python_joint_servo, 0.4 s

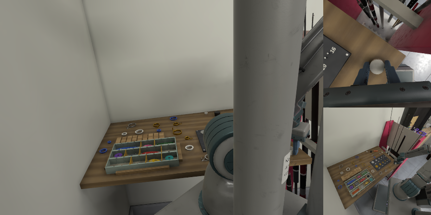R joints -50 -40 -127 137 -89 31 84, 99 -393 20, 1 -24 -97, -100 -5 0, 34. Torso joints 436. Base. Camera -170 331 485, 77 -53 -35, -60 -79 -12
arm.servo_j([-0.874, -0.691, -2.210, 2.387, -1.556, 0.533, 1.458])
arm.gripper.move(0.034)
torso.move(0.436)
base.move(0.000, 0.000, 0.000)

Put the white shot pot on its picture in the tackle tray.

arm.servo_j([-0.868, -0.684, -2.202, 2.387, -1.539, 0.533, 1.443])
arm.gripper.move(0.028)
